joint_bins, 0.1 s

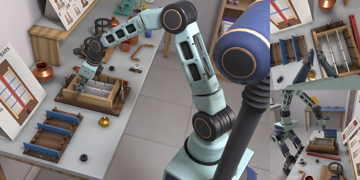R joints 17 33 21 100 -7 30 -17, 622 29 875, 32 13 -94, 36 -93 -1, 13. Torso joints 276. Base. Camera -145 747 1807, 41 -62 -67, -80 -60 6

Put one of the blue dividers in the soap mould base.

116 129 124 128 125 126 139 24 128 128 128 128
